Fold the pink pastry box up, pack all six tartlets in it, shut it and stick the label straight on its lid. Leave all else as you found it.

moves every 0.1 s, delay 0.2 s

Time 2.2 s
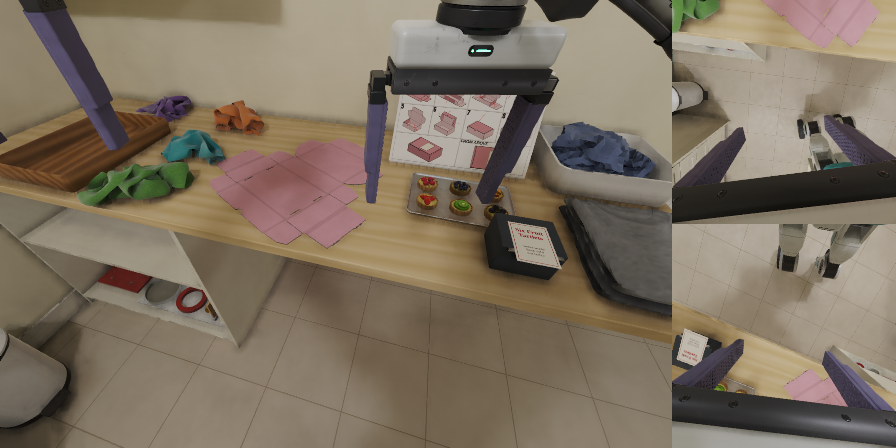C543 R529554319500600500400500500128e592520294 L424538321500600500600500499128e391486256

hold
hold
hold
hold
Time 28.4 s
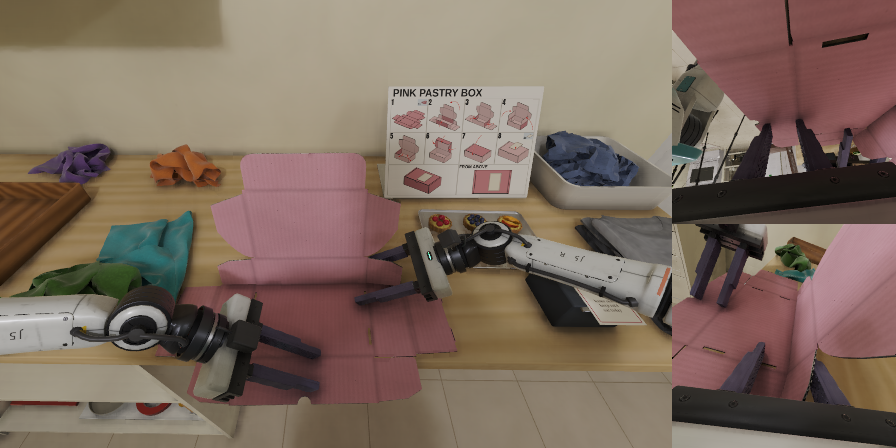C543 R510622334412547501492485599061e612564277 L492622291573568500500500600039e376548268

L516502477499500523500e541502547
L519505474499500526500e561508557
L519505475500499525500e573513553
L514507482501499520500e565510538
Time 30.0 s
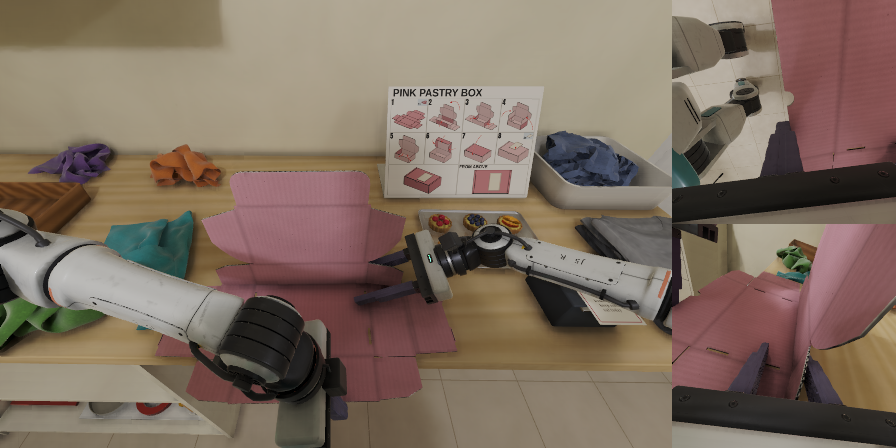C543 R510622333412547500492485599050e612564277 L503626280529596500499501600000e409552296

L500471537501499491500
L500481546501499490500e477490488
L499495548501499490500
L498508545501500492500
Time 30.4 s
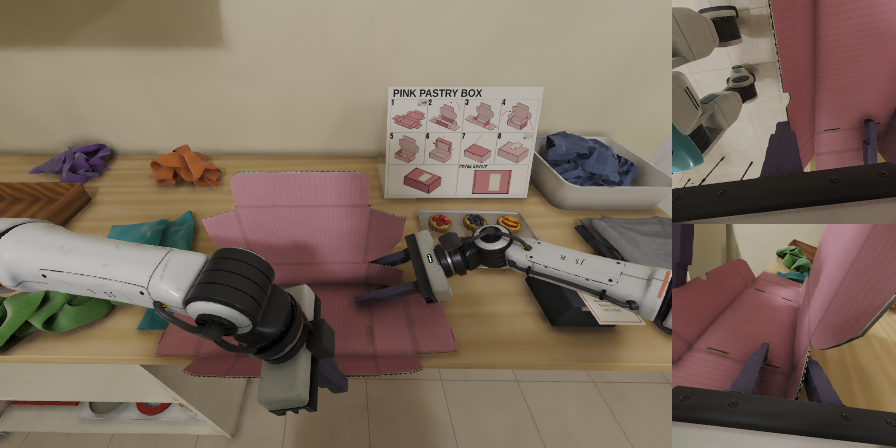C543 R510622333412547500492485599049e613565278 L503613290540592499499501600000e399547292

L499515538501500495500
L499521530501499498500
L499523522
L499523517
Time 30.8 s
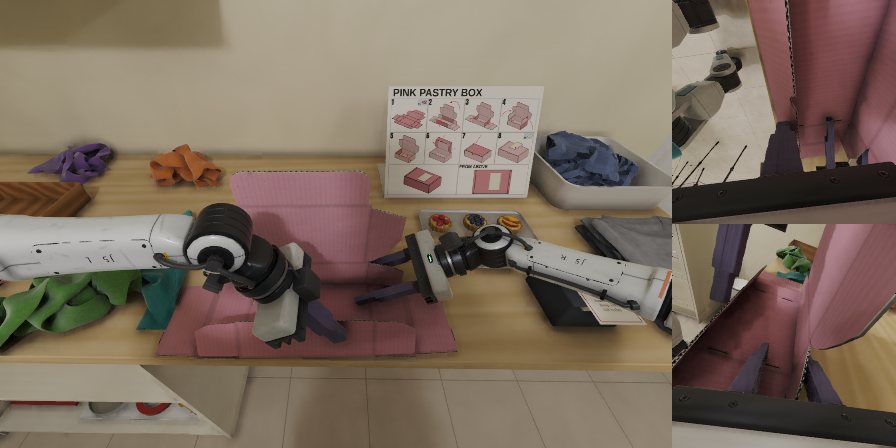C543 R510622333412547500492485599050e613564277 L503615305549587499499501600000e396550289

L499524515
L499523514
hold
hold
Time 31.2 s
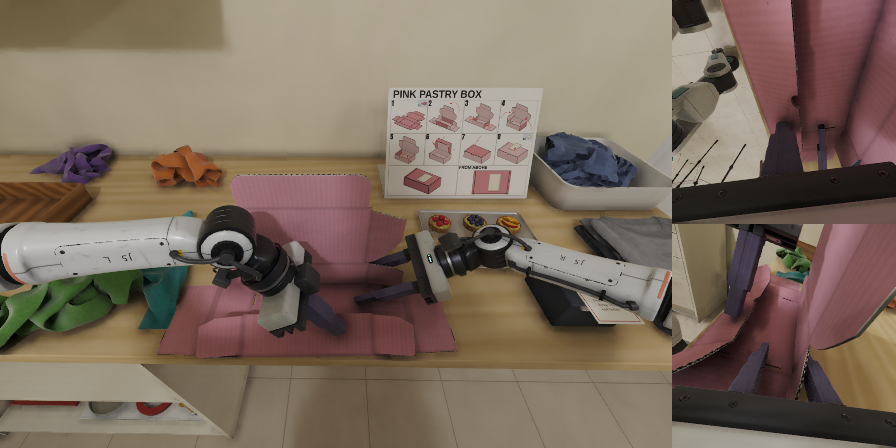C543 R510622334412547501492485599049e613565278 L503619309551586499500502600000e397553290

hold
hold
hold
hold
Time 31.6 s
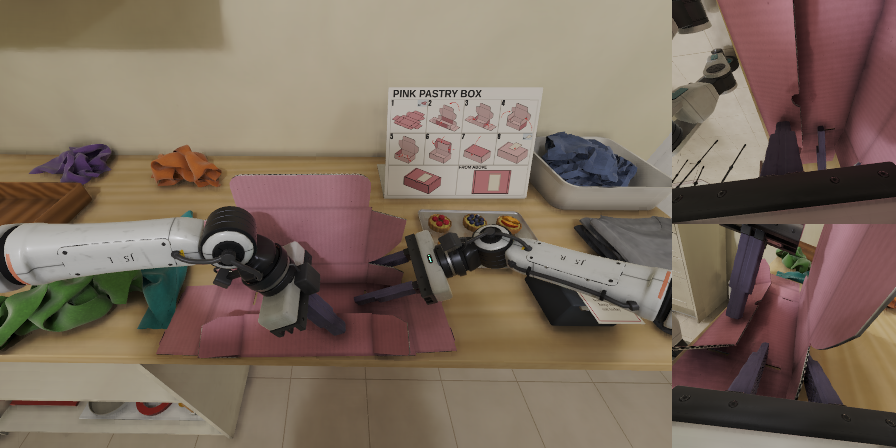C543 R510622333412547500492485599050e613565278 L503620310551586499500502600000e397553290

hold
hold
hold
hold
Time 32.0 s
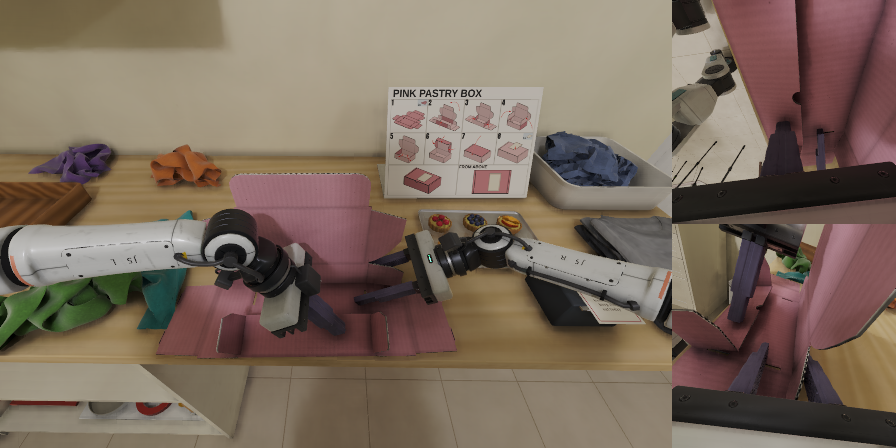C543 R510622333412547500492485599050e613564278 L503621310551586499500501600000e397553290

L499514509
L499515509
hold
hold
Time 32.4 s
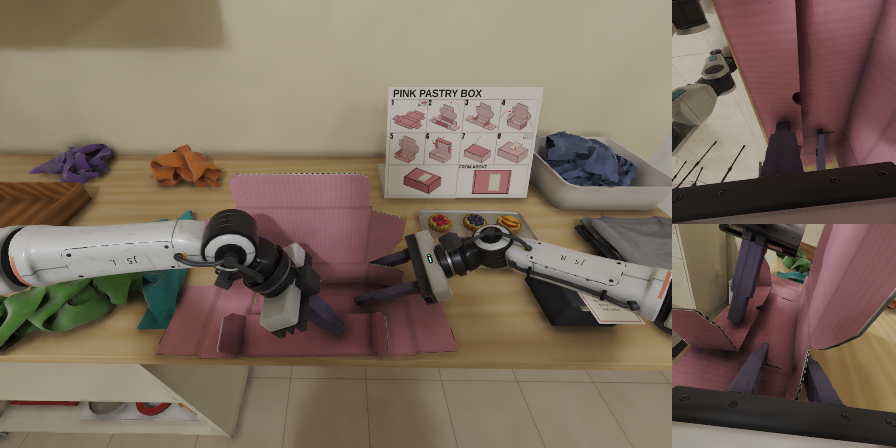C543 R510622333412547500492485599050e613565278 L503621310551586499500501600000e397553290

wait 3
L499504505
L499494500
L499485492
L500481484
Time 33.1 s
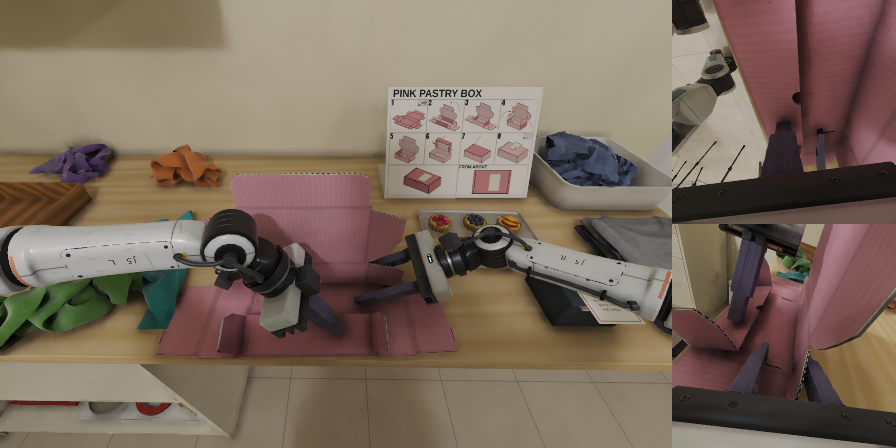C543 R510622333412547500492485599050e613564277 L502620309550587499499501600000e397552289

L500486479501500502500e499488501
L500491477500500504500
L498491478499500504500
L494487481499500501500
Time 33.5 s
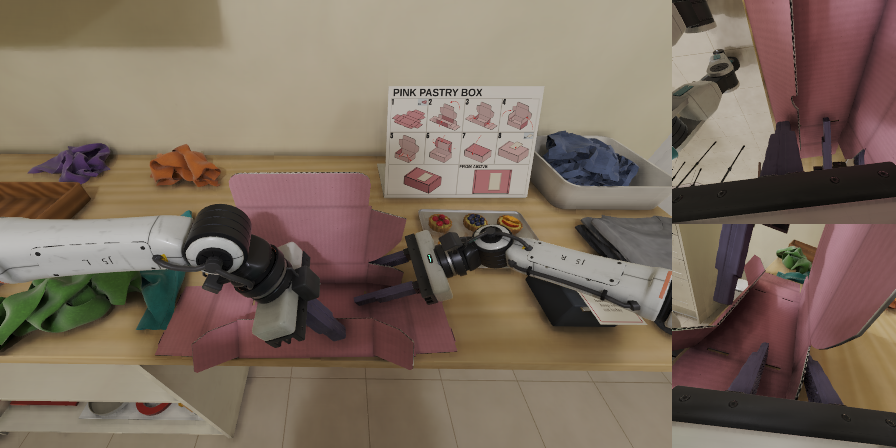C543 R510622333412547500492485599050e613564277 L502613301548588501499500600000e396548289

L486481486500500494500
L477477491500500488516
L470482495500499487500
L465490500500497487540
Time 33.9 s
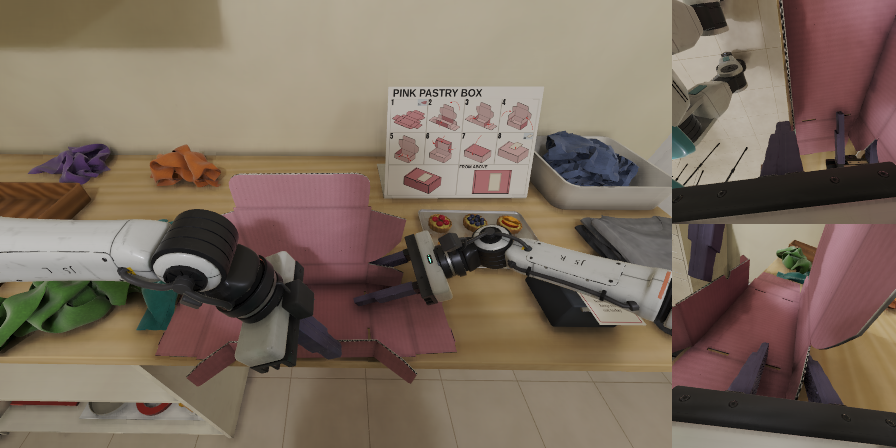C543 R510622332412547500492485599050e612564277 L499607294549587501498500600000e391546286

L455497503501496486540
L444500504501495485540
L439500506501493484540
L439501507501493484540
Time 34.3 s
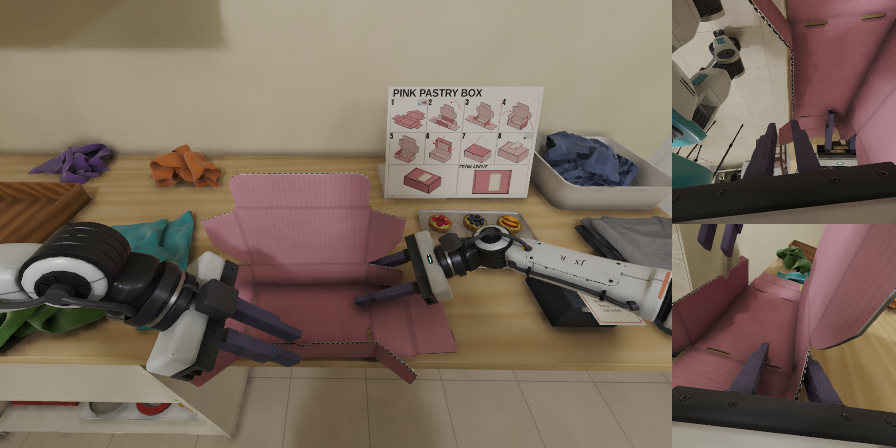C543 R510622332412547500492485599050e613564277 L480602293568573505493499600045e367544249

L438501507502493484536
L435500507502493484500e498486458
L451499506502495487500
L480499504
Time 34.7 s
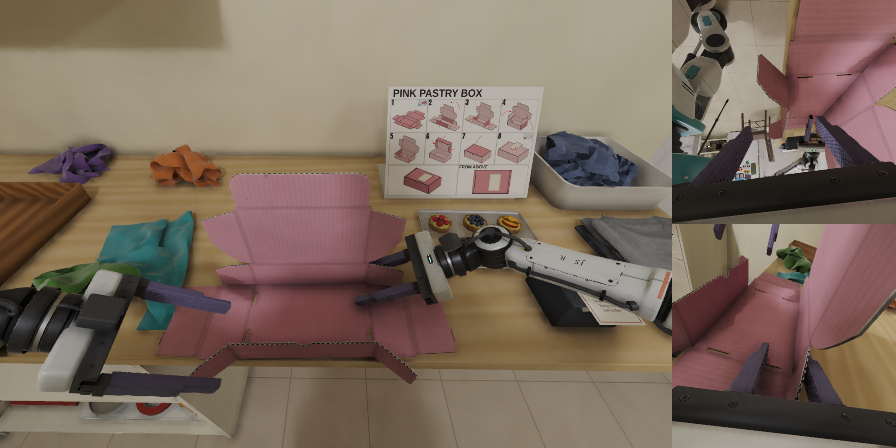C543 R510622333412547500492485599050e613565277 L452602296582555516481500598110e363536223

hold
hold
L501500500500500500500
L500500501
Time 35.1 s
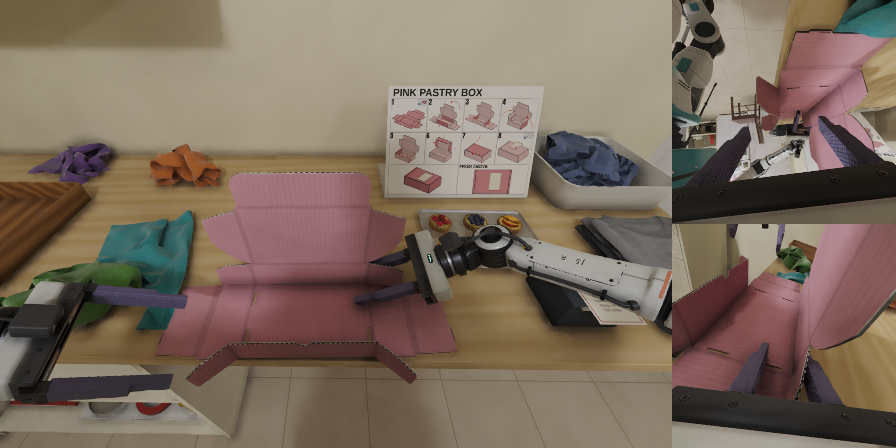C543 R510622333412547500492485599050e613564277 L443601297586547519478500598110e363536221

L498501504501502502500
L488501517506512508500
L478502530510522514497
L475502536511526517500
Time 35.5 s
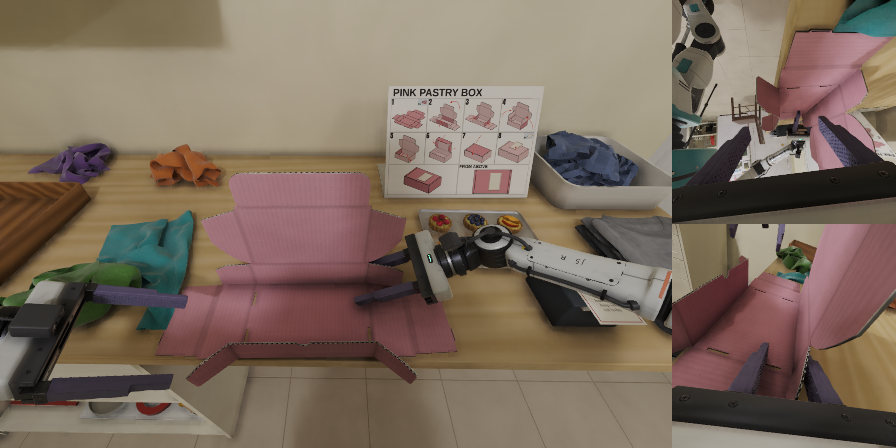C543 R510622333412547500492485599050e612564277 L442601298585549517482498598110e363537224

L475502537512526518500
L474502537512525518500
L474502537512525518497e514502550
L474502537512526518500e517497547
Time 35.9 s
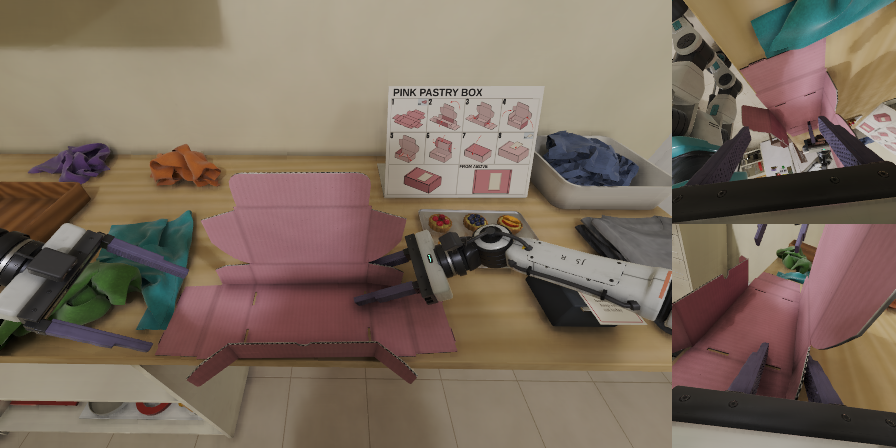C543 R510622333412547500492485599050e613564277 L433601311576565498517482597108e364542241

L474502537512526518500
L474503536512526518500
L474502536513526518497
L473502536513526518500
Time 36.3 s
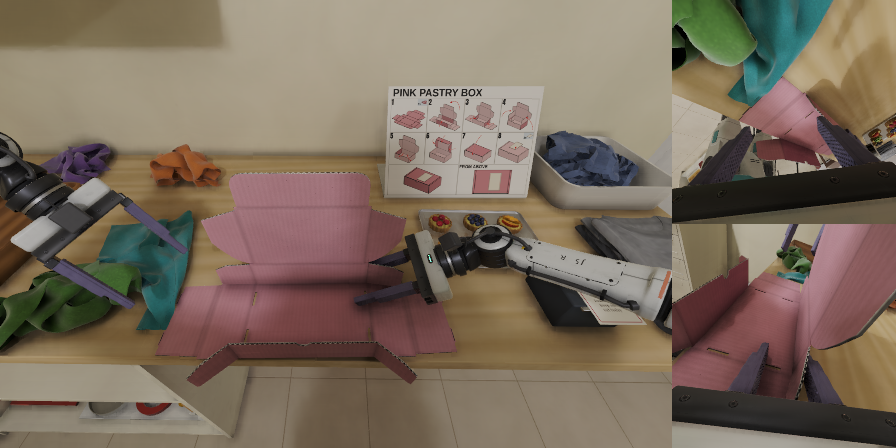C543 R510622333412547500492485599050e613564277 L420602328550585486562476575105e374541266

L474504537512525518500
L477509535511523517500
L481514531510520514500
L485522528508516511500
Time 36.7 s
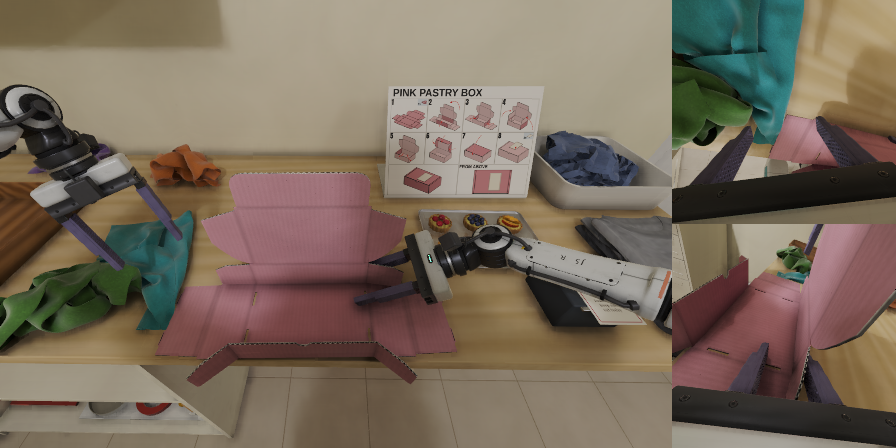C543 R510622333412547500492485599050e613564277 L410603342525596488587483546102e381539276

L488530526507513510497
L491534524506511508497
L494534520505508506497
L497527512503505504497
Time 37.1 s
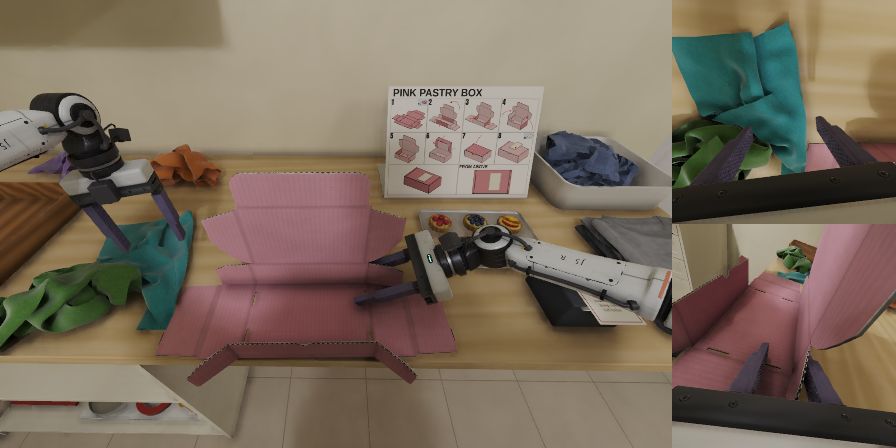C543 R510622333412547500492485599050e613564277 L403613355504600497598496518102e389542284

L499519505
L499512502
L500509501
L500507501
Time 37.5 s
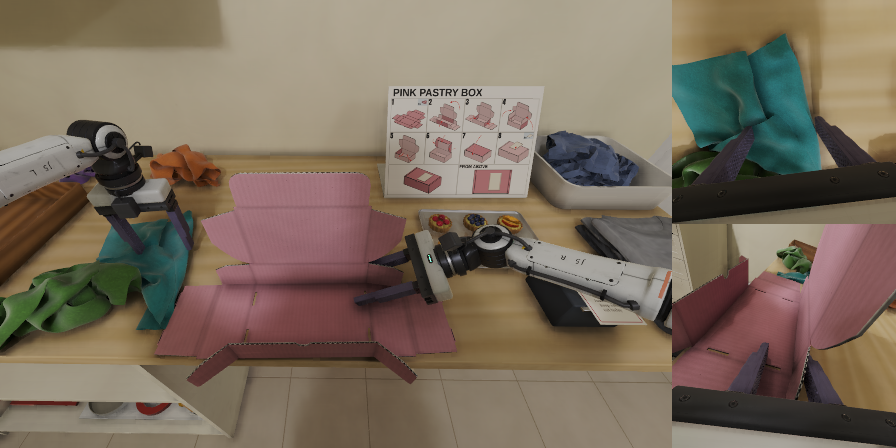C543 R510622333412547500492485599050e613564277 L401623359500600500599500512099e391546286

L500505501500500500497
L500503501
L500502501500500500497
hold
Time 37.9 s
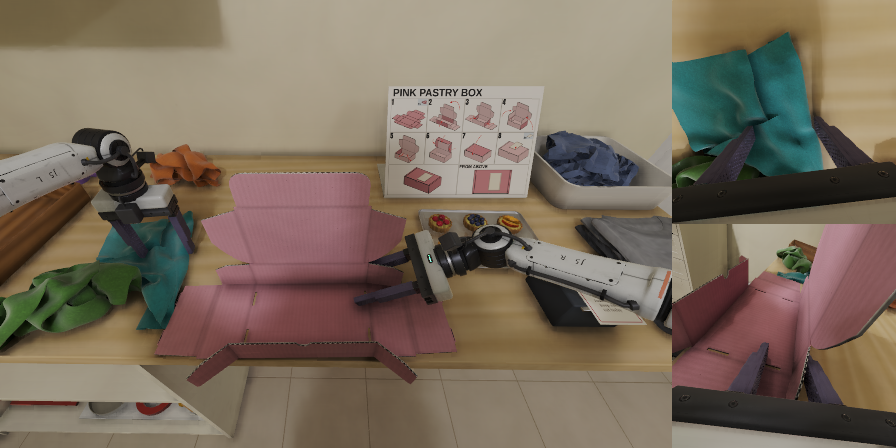C543 R510622333412547500492485599050e613564277 L401625359500600500599500512096e391546286

L500501501500500500497
hold
L500501501499500500497
hold
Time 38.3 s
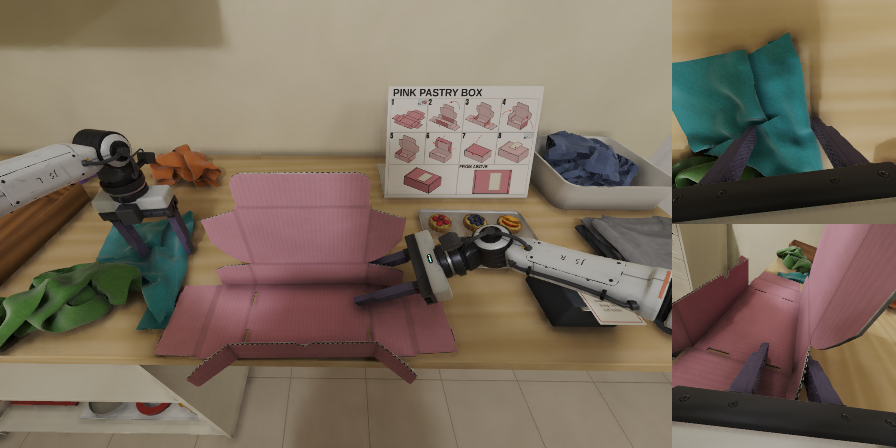C543 R510622333412547500492485599050e613564277 L401625359500600500599500512090e391546286

L501501501500500500497
hold
L500501501500500500497
hold
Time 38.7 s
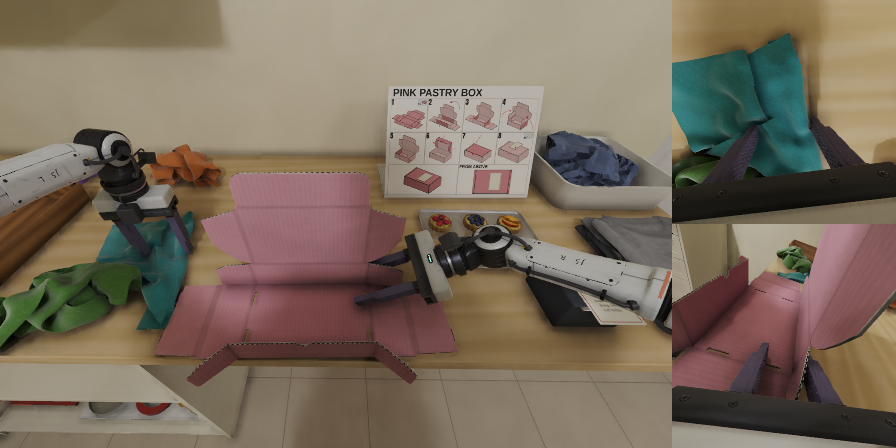C543 R510622333412547500492485599050e613564277 L402625359500600500599500512084e391546286

L500501501500500500497
hold
L500501500500500500497
hold
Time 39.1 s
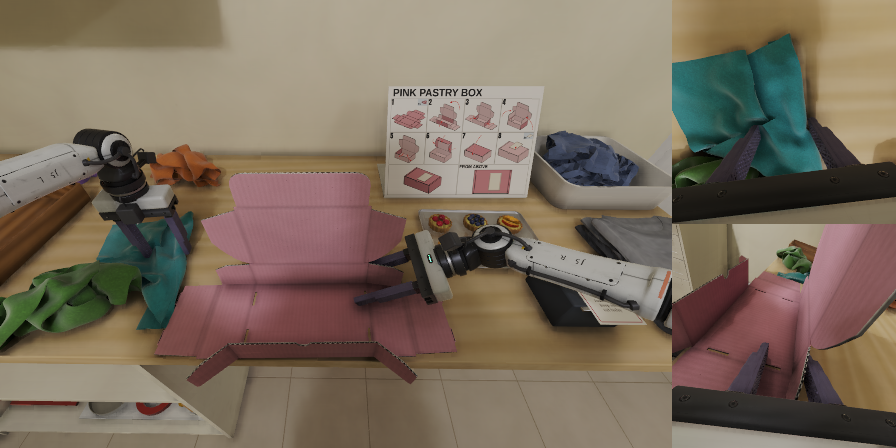C543 R510622333412547500492485599050e613564277 L402625359500600500599500512078e391546286

L499501501500500500497
hold
L500501501499500500497
hold
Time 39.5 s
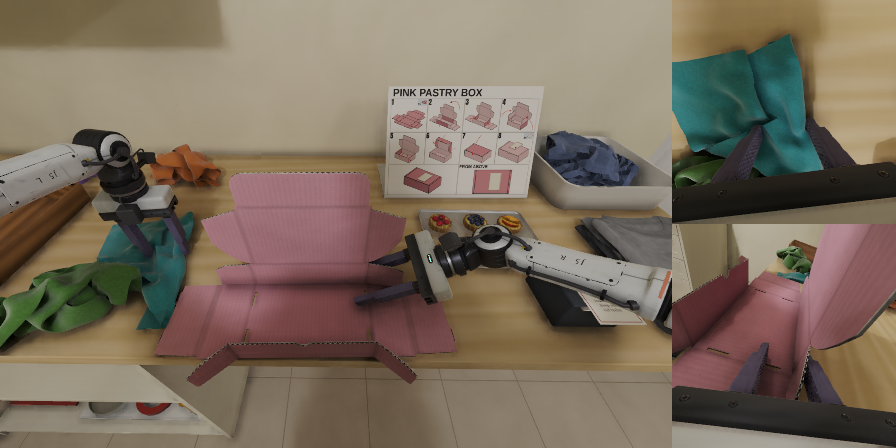C543 R510622333412547500492485599050e613564277 L401625359500600500599500512072e391546285

L500501501500500500497
L500501501
L500501501500500500497
hold
